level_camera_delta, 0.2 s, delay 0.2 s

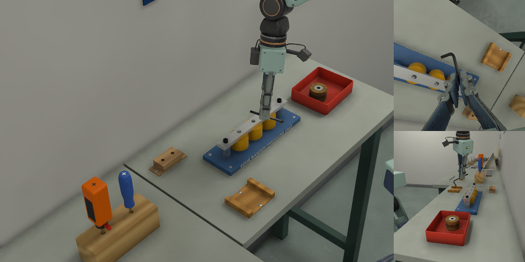R 129 1056 1306, -10 97 -24, -3 -24 -97, 5. Base. Camera 1199, -3 65 76, 100 4 0

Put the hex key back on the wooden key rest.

R489502445527477494495 B500500500
